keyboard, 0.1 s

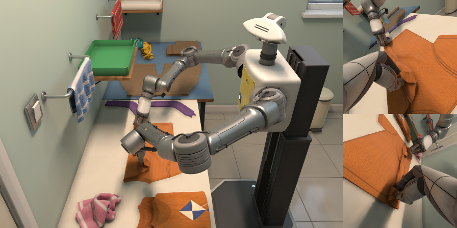R -175 954 1288, -38 93 1, -3 0 -100, 0, tips 18 45 133, 25 61 135, 6 61 135, -11 57 131. L -143 956 1004, 1 100 0, 4 0 -100, 0, tips 17 -43 132, 18 -60 133, 7 -48 68, -11 -46 60. Base. Camera 984, 0 57 82, 100 1 0

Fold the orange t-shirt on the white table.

L> a1 r8
